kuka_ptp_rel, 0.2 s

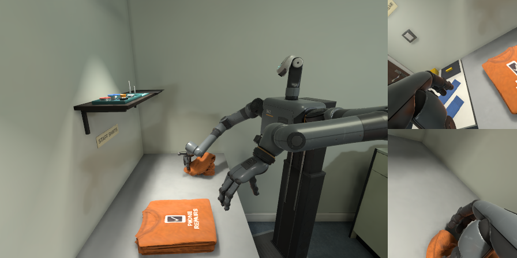R joints 27 56 -54 86 31 -90 132, 528 -440 39, 1 1 -100, -7 -100 -1, 54, tips 17 11 123, 27 82 125, 6 82 124, -16 82 121. L joints 72 106 -75 106 -87 47 -159, 544 359 352, -1 0 -100, -100 0 1, 96, tips 17 13 122, 29 -106 123, 6 -107 125, -18 -107 121. Torso joints 760. Base. Camera 808 785 722, -26 -92 -29, -96 27 -2

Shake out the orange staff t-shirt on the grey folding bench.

R: PTP_REL {A1 -0.22, A2 -1.48, A3 -0.76, A4 -2.27, A5 -0.93, A6 1.49, A7 0.24}
L: PTP_REL {A1 -0.03, A2 -0.03, A3 -0.03, A4 -0.09, A5 0.06, A6 -0.05, A7 -0.09}
